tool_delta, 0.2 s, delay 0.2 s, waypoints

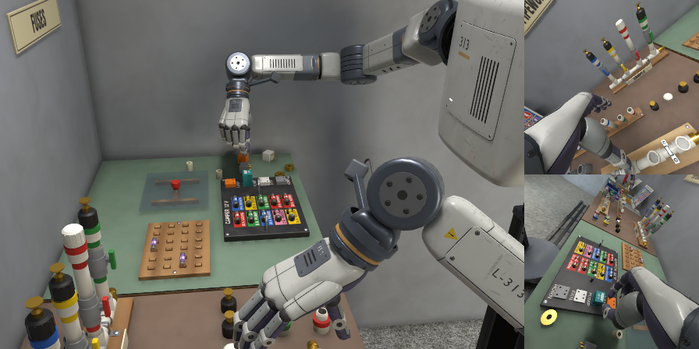R -45 523 1165, 11 99 -1, -17 1 -98, 4, tips 16 33 122, 17 61 123, 6 43 72, -10 40 64, -21 39 58. L 38 426 416, 0 100 -1, 99 0 11, 96, tips 15 12 123, 21 -106 124, 4 -106 125, -13 -107 122, -28 -104 102. Base. Camera 629, 0 46 89, 100 0 0

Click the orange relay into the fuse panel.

R495468502497491540518t498488502i498512502m500500503r500500502l499500501 L501500500500501500500 B500500500
